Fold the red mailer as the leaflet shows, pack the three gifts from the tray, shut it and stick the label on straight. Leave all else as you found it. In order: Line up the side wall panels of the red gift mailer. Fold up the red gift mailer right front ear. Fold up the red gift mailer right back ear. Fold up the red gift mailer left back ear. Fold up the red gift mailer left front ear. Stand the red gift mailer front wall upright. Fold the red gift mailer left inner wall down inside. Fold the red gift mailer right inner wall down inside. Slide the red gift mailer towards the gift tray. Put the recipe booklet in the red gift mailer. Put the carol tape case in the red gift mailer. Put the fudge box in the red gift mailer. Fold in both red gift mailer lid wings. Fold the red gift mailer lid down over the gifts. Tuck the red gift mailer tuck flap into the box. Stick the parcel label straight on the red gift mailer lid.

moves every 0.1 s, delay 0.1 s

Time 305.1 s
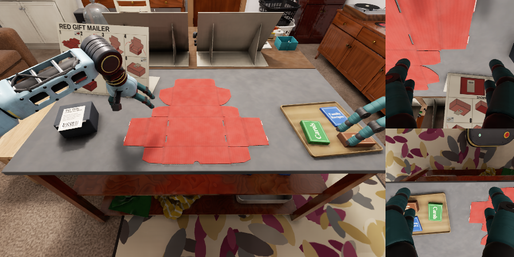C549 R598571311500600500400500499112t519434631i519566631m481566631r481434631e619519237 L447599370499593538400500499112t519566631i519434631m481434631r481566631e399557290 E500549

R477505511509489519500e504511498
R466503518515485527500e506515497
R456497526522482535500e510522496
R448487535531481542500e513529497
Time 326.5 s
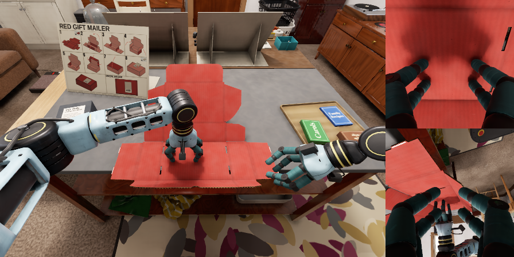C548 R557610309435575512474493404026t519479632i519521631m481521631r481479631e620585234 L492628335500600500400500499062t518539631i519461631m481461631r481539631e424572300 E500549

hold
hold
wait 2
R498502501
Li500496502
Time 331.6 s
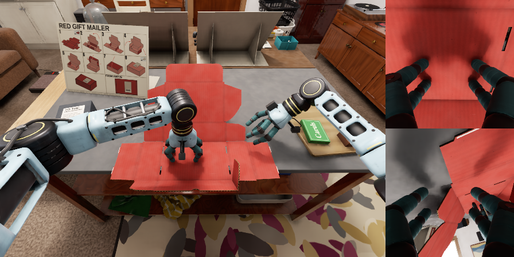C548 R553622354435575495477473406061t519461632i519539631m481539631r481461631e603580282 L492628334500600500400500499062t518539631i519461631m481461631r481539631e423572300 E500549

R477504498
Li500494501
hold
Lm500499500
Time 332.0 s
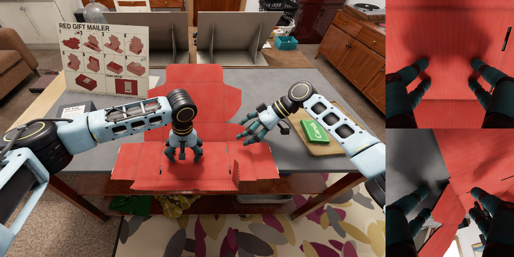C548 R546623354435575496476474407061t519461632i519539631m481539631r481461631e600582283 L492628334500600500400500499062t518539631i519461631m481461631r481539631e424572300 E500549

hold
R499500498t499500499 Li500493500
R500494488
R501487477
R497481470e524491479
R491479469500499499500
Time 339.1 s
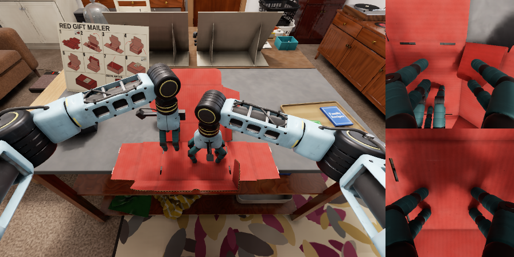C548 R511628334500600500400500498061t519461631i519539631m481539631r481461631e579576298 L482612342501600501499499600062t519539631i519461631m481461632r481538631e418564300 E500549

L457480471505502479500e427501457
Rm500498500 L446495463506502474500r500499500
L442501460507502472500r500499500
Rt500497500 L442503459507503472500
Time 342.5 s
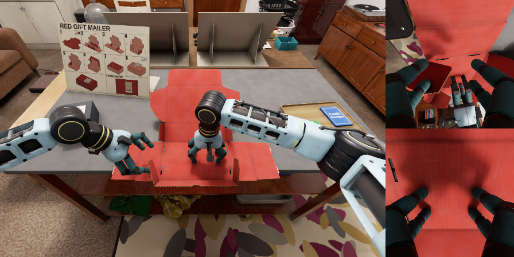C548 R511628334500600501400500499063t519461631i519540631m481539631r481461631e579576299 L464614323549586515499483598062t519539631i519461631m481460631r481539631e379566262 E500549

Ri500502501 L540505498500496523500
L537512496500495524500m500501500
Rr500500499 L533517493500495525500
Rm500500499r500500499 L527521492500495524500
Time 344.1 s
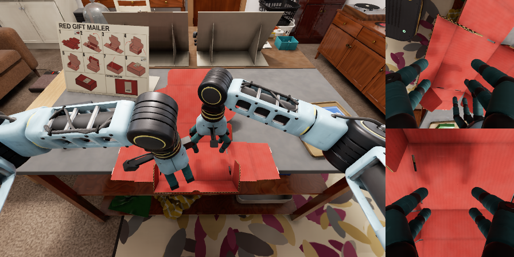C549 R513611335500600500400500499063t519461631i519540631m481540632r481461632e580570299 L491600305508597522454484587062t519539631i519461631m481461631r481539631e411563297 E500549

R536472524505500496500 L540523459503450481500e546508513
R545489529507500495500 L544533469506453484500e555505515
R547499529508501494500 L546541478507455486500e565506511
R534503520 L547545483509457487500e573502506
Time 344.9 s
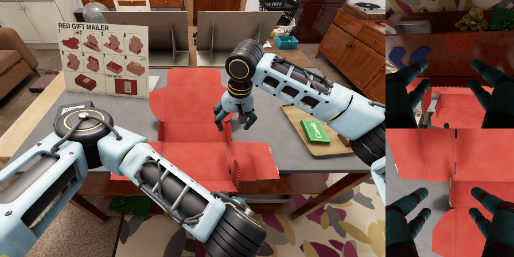C549 R531602347507599510400507500062t519461631i519539631m481540632r481461632e588562297 L518620288504588547400504503062t519539631i519461631m481461631r481539631e449567302 E500549

hold
L499501499
hold
hold
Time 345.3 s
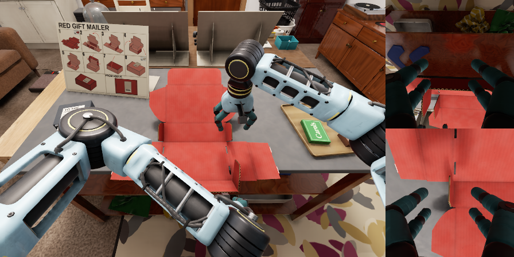C549 R531602347507599510400507500062t519461631i519539631m481540632r481461632e588562297 L518621288505588547400505502062t519539631i519461631m481461631r481539631e451566302 E500549

R500501498 L499501499
R500500498 L498501498
hold
hold
hold
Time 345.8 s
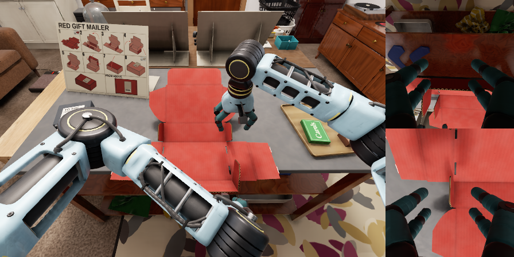C549 R532601347507599510400507500062t519461631i519539631m481540632r481461632e588562297 L518621288505588547400505502062t519539631i519461631m481461631r481539631e451566302 E500549

R500510499 L500509503
R501519499 L500516506
R501524499 L500516505
R500522499 L499509503
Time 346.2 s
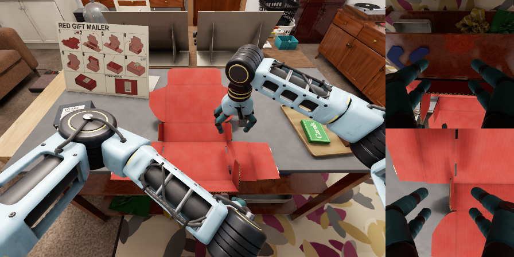C549 R532605347507599510400507500062t519461631i519539631m481540632r481461632e589564297 L518624289505588547400505502062t519539631i519461631m481461631r481539631e451567302 E500549

R499520499501499500500 L499503500
R499518499
R499513499
hold
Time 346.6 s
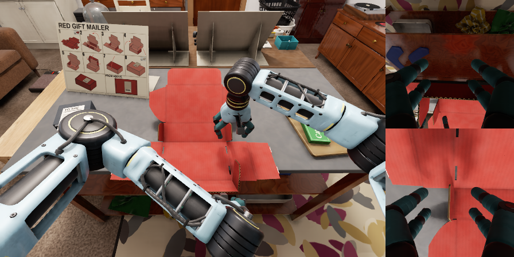C549 R532612347507599510400507499062t519461631i519539631m481540632r481461632e589567296 L518625290505588547400505502062t519539631i519461631m481461631r481539631e450568302 E500549

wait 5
R499500499
hold
hold
Rm500484500r500516500
Rm500485500r500515500
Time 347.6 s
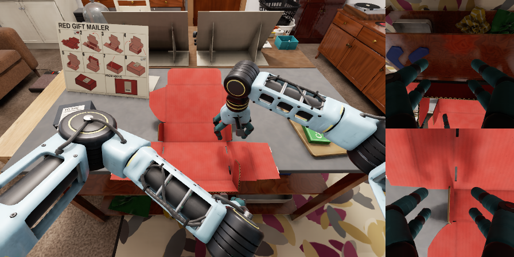C549 R532613347507599511400507499062t519461631i519539631m481540632r481461632e589567296 L518625290505588547400505502062t519539631i519461631m481461631r481539631e450568302 E500549

Rm500481497r500519497
Rm500481495r500519495
Rm500481494r500519494
Rm500482493r500518493
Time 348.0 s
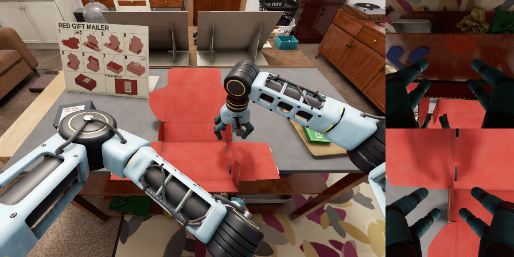C549 R532613347507599511400507499062t519461631i519539631m481520630r481481630e589567296 L518625290505588547400505502062t519539631i519461631m481461631r481539631e450568302 E500549

Rm500484493r500516493
Rm500485493r500515492
Rm500484490r500516490
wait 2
R499500494m500485491 L499500503
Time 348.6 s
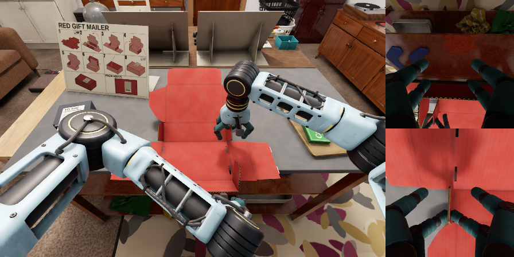C549 R532613347507599511400507499062t519461631i519539631m481507625r481493626e589567296 L518625290505588547400505502062t519539631i519461631m481461631r481539631e450568302 E500549

R499500489 L499498507
R498501482 L499495511502499500500
R498503478 L500491513505500500500
R498506476 L500490515507500500500
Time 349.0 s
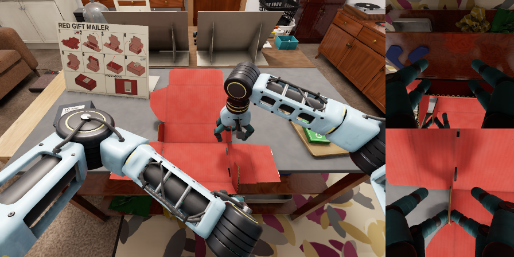C549 R532613344507599511400507499062t519461631i519539631m481507625r481493626e590568295 L518624292505588547400505502062t519539631i519461631m481461631r481539631e449567302 E500549

R498508476 L500491517507500500500
R498511477e507502495 L499493519
R498513479e505502496 L499494520m500500499
R498514482e505502496 L499496519
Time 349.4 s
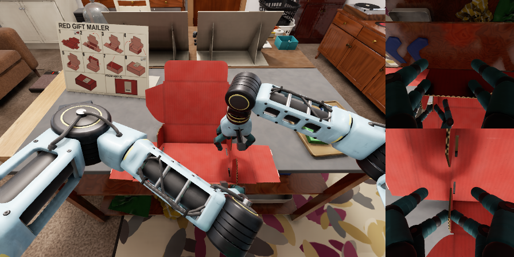C549 R531615337507599512400507499062t519461631i519539631m481507625r481493625e594569293 L518621298505584554400505502062t519539631i519461631m481461631r481539631e448564303 E500549

R498513486 L499498516
R499509491 L499499511501500500500
L499500506
L499500503r500501500
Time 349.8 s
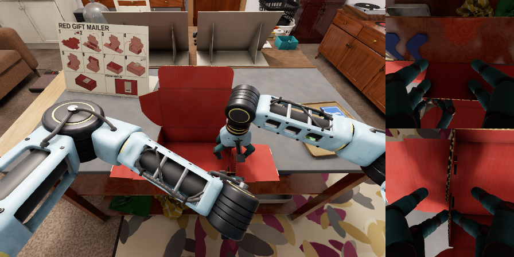C549 R531619331507599511400507499062t519461631i519539631m481507625r481493625e595571291 L518620303505584554400504502062t519539631i519461631m481461630r481539631e446563303 E500549

R499501498 Lm500500501
hold
hold
hold
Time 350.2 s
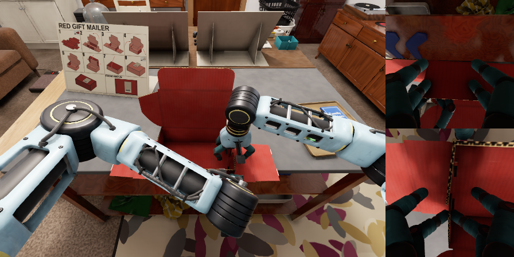C549 R531619331507599511400507499062t519461631i519539631m481507625r481493625e595571291 L518619304505584554400504502062t519539631i519461631m481461631r481539631e446562303 E500549

Rt500518500i500484500
Rt500522501i500486501
Rt500525497i500481497
Rt500524494i500481495
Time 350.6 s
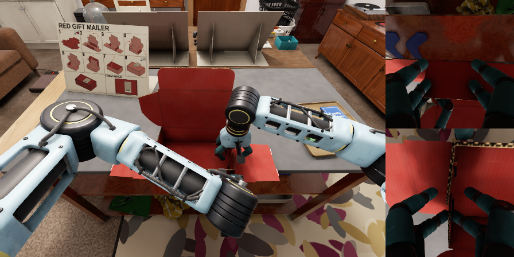C549 R531619331507599511400507499033t519478632i519527632m481507625r481493625e595571291 L518619304505584554400504503062t519539631i519461631m481461631r481539631e446562303 E500549

Rt500523493i500481494
Ri500482493
Rt500510497i500483492 Lm500499500
Rt500514493
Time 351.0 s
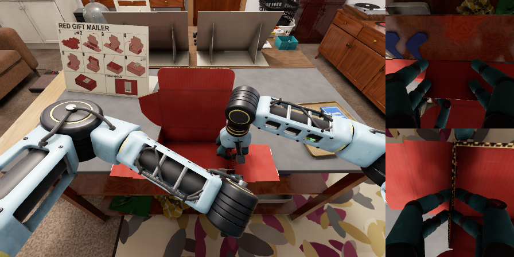C549 R531619331507599511400507499000t519499627i519513628m481507625r481493625e595571291 L518619304505584554400504503062t519539631i519461631m481461631r481539631e446562303 E500549

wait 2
Rt500509494
Rt500512491
Rt500516487
R499503499t500519484
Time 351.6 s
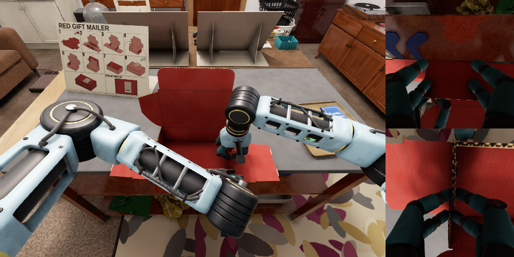C549 R531619331507599511400507499000t519500627i519514628m481507625r481493625e595571291 L518619304505584554400504503062t519539631i519461631m481461631r481539631e446562303 E500549

R499505499t500522481 L489501496496500497500
R499507499t500524480 L471499489488501492500
R499507499 L451497487478504486500m500499500
L437497491469506480500
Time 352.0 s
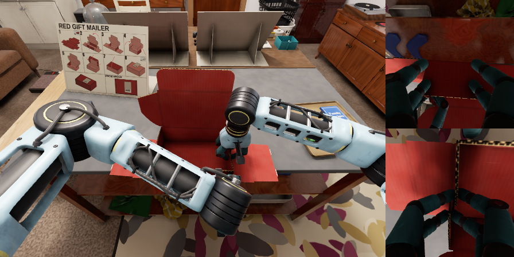C549 R530620331506599511400506499000t518503624i519516628m481507625r481493625e595571291 L514619303508586550400508503062t519539631i519461631m481461631r481539631e440563304 E500549

L431498497465507476500m500501500
L430499499466507474500m500501500
L430499501473506472500r500499500
L431501501484504470500
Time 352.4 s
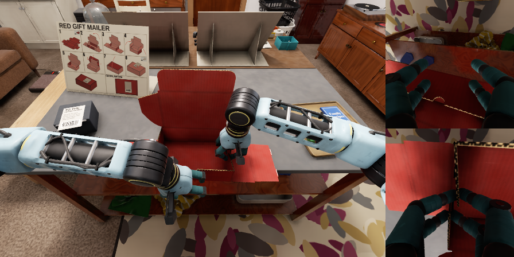C549 R531620331506599511400506499000t518505624i519518628m481506625r481493625e596571291 L493619300534593514406534502062t519539631i519461631m481461631r481540631e399564289 E500549

L431504502493502468500
L431506502498500468500
L431509504500499468500
L431511506501498469500
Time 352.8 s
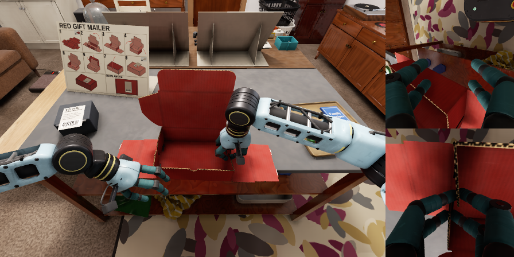C549 R531620331506599511400506499000t518505624i519518628m481506625r481493625e596571292 L470619300566576499424566500062t519539631i519461631m481461631r481539631e376561255 E500549

L434517509502496471500
L437524513502494473500
L448526514502494478500
L463522511502495485500
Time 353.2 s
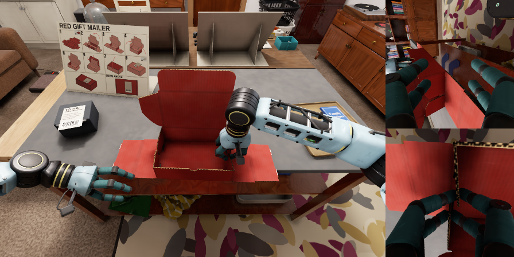C548 R531620332506599511400506499000t518505624i519518628m481506625r481493625e596571292 L448623303588548503452588498062t519539631i519461631m481461631r481539631e373557242 E500549

L478515507501497491500e502511506
L484512505501497494500e501513500
L486511504500497494500e502520492
L484511504500497494500e503521492
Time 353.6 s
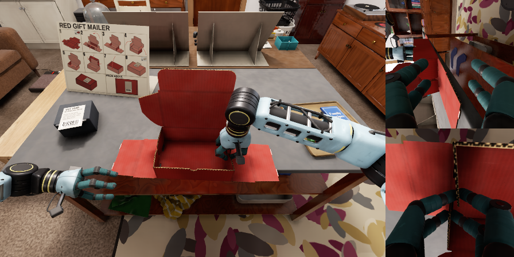C549 R531620331506599511400506499000t518505624i519518628m481506625r481493625e596571292 L437628306594534507466594498062t519539631i519461631m481461631r481539631e374562245 E500549

L483511504500497494500e503520494
L482514506501497492500e506525497
L479525508502496488500e514545499
L479536509502496483500e526564502
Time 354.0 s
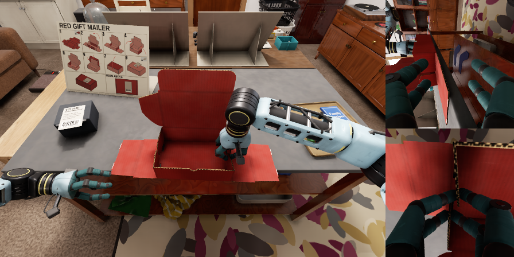C549 R531620331506599511400506499000t518505624i519518628m481506625r481493625e596571292 L431632308596527510473596497062t519539631i519461631m481461631r481539631e375570243 E500549

L490544506502497482500e537572506
L503541503502498484500e539561510
L510528500501499490500e527537508
Le513515504
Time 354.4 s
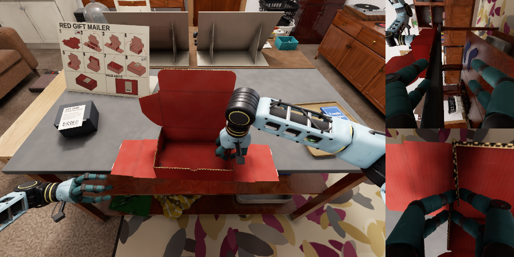C549 R531620331506599511400506499000t518505624i519518628m481506625r481493625e596571292 L426644310599507514493600499062t519539631i519461631m481461631r481539631e386593245 E500549

hold
hold
hold
hold
hold
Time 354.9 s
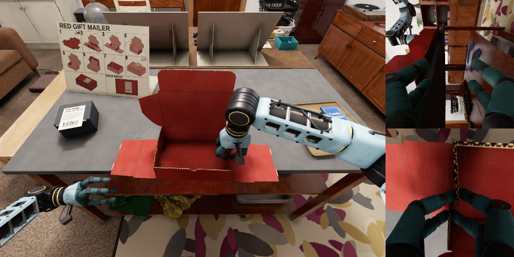C549 R531620331506599511400506499000t518505624i519518628m481506625r481493625e596571292 L428648310599503515497600499062t519539631i519461631m481461631r481539631e390597246 E500549

L501501501
hold
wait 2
L507502506
L514502510e506507501
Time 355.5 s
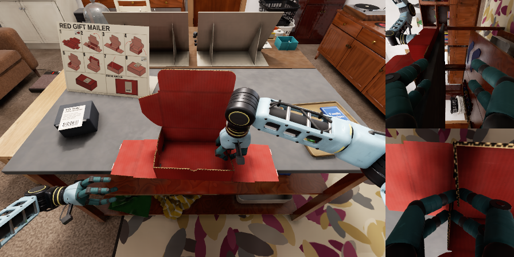C549 R531620331506599511400506499000t518505624i519518628m481506625r481493625e596571292 L428648311599503515497600499062t519539631i519461631m481461631r481539631e390597247 E500549

L520499509e506509496
L520493505e503506487
L515477501500500501500e495498478
L510461500500500503500e488490471
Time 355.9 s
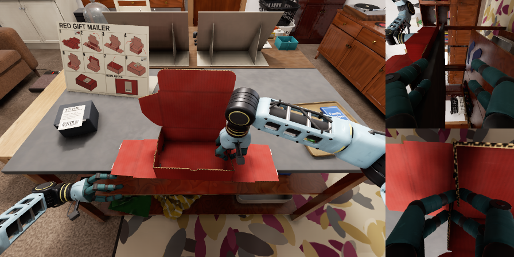C549 R531620331506599511400506499000t518505624i519518628m481506625r481493625e596571292 L433647313599503514497600499062t519539631i519461631m481461631r481539631e392600246 E500549

L507447499499500508500e478476468
L510441498498500513500e473467470
L519439498497500517500m500499500e470456477
L529440498498501519500e470449489
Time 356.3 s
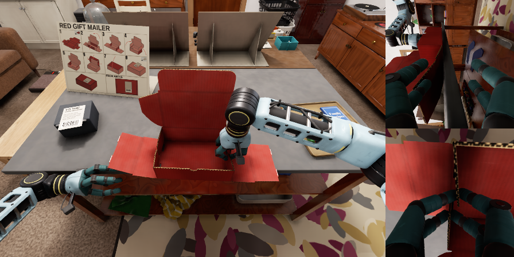C549 R531620331506599511400506499000t518505624i519518628m481506625r481493625e596571292 L437631313598512515488599498062t519539631i519461631m481462631r481539631e386594236 E500549

L540446500498506518500m500497500e476454508
L548455501499511515500e485468526
L553466504499514511500e499494537
L556477505500514509500m500496500e510514541
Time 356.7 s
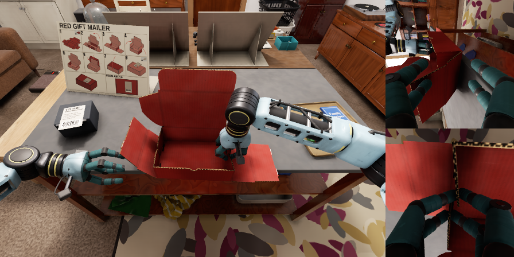C548 R531620332506599511400506499000t518505624i519518628m481506625r481493625e596571292 L449613313594534509466594496062t519539631i519461631m481463631r481539631e377579236 E500549

L554488504500510510500e514519538
L549496501501505514500
L538502499501502523500
L528505498501501530500
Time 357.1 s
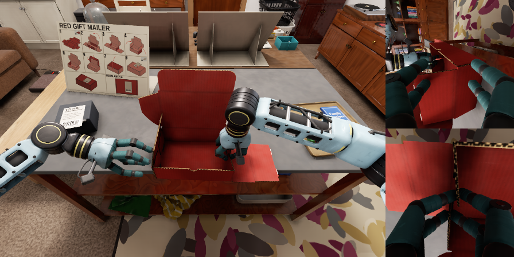C549 R531620331506599511400507499000t518505624i519518628m481506625r481493625e596571291 L467607314589546497454589501062t519539631i519461631m481460631r481539631e381584249 E500549

L519507499502500535500
L514509500502500535500
L510511502501501534500
L507512505499503530500m500501501
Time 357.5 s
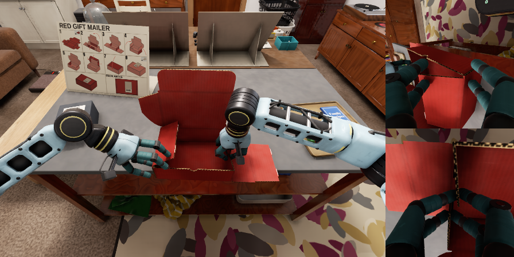C549 R531620331506599511400507499000t518505624i519518628m481506625r481493625e596571292 L474610314566575497425566503062t519539631i519461631m481459631r481539631e385584262 E500549

L504509515498503521500
L502506524m500502501
L501503530499501504500m500503500
L501502530
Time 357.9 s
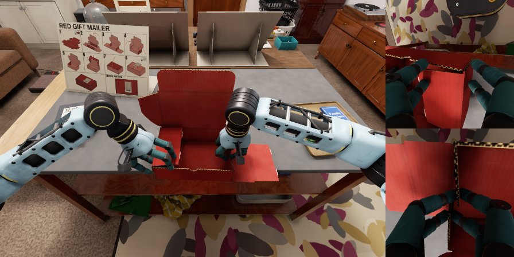C549 R531620331506599511400506499000t518505624i519518628m481506625r481493625e596571292 L475613318543590494410543505062t519539631i519461631m481458632r481539631e394585275 E500549

L501501521m500504500
hold
hold
Lm500503500
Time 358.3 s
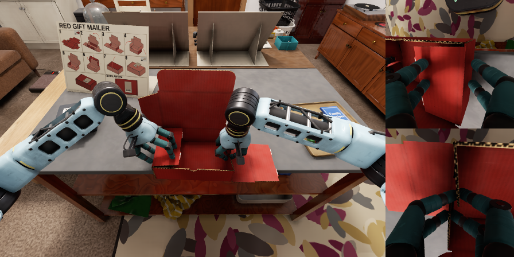C549 R531620331506599511400506499000t518505624i519518628m481506625r481493625e596571291 L475613326542590493410542505062t519539631i519461631m481460631r481539631e398585280 E500549

hold
L501503500501499502500t500494500i500506500m500507500r500494500
L504511499503498509500t500488500i500512500m500512500r500488500
L506519498505497517500t500488500i500512500r500488500
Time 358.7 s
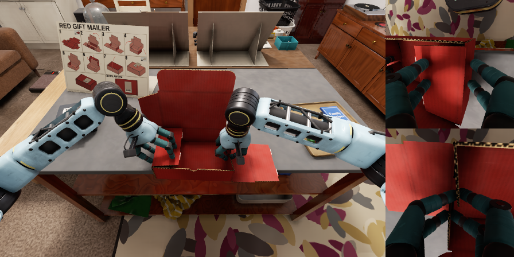C549 R531620331506599511400506499000t518505624i519518628m481506625r481493625e596571291 L475613326541591494409541505057t519536631i519463631m481462631r481536631e398585280 E500549

L506523498504497522500t500501500i500512500m500512500r500501500
L505523498503498523500t500499500i500502500m500502500r500499500
L503518499502499521500t500493498i500506498m500505498r500490498
L501513499501500520500t500491498m500504498
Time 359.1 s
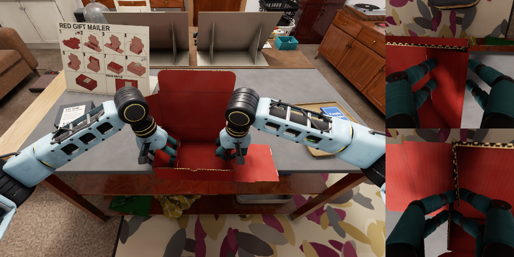C549 R531620331506599511400506499000t518505624i519518628m481506625r481493625e596571292 L476620326518598499402518504044t519533631i519472631m481471632r481533631e404584284 E500549

L500510500501500517500t500492499e518490517
L500510500501500515500t500493499i500505499m500504499r500491498e514485517
L500509499501500513500t500494499i500505499m500505499r500491498e510484514
L499508499500500511500t500491498i500508499m500508499r500488498e509488511
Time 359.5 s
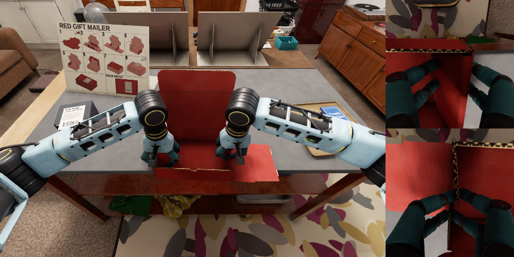C549 R531620331506599511400506499000t518505624i519518628m481506625r481493625e596571292 L475623326497600500400497503034t519526630i519477629m481475630r481526630e410582290 E500549

L499507499500500508500t500491499i500508499m500508499r500487498e507490508
L498508500t500490498i500508498m500508498r500487497e503492505
L498508499500500500500t500490498i500509498m500509498r500486497e496495500
L497507499500500496500t500489498i500510498m500509498r500485496
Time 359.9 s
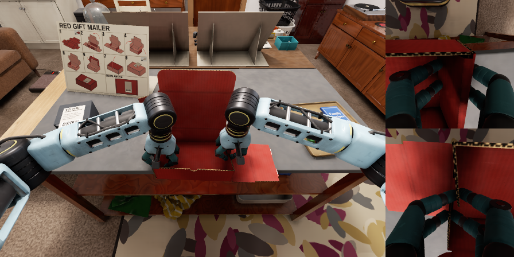C549 R531620331506599511400506499000t518505624i519518628m481506625r481493625e596571292 L474624326488599501401488503022t519521629i519482629m481482629r481521629e412578293 E500549

L496508499499501492500t500489497i500511497m500511497r500485495
L495508500499501489500i500513496m500513496r500484495
L495509500499501489500t500490497i500516495m500514495r500484495
L495508500499500490500t500490497i500518493m500517493r500484494
